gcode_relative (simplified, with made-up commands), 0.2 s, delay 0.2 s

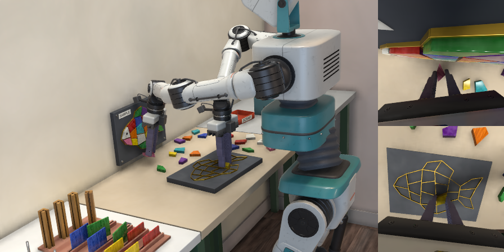R 319 10 39, 0 0 -100, -15 -99 0, 29. L 635 28 49, 21 4 -98, 21 -98 0, 26. Base. Camera -524 1591 751, 50 -81 -30, -86 -51 -8

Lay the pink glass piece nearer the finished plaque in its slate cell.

T1 G91 G1 X-0.1 Y-0.1 Z-0.9 A0.0 B0.0 C0.0 S50.7
T2 G91 G1 X0.0 Y0.0 Z0.0 A0.0 B0.0 C0.0 S20.0
